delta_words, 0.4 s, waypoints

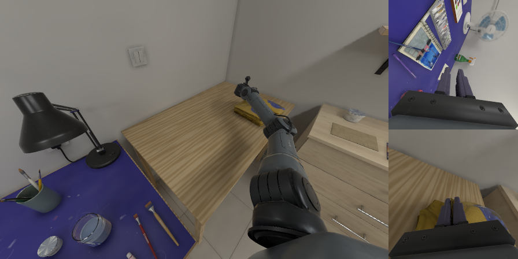R 439 444 868, 72 42 55, 69 -54 -49, 9. L -464 383 -269, -91 41 8, -40 -91 4, 18. Base. Head -72 42. Camera 559, 0 67 74, 100 0 0

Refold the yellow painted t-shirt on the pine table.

R left 10 down 2 near 3 tipnear 1 tipright 1 close 4 L right 0 E500500
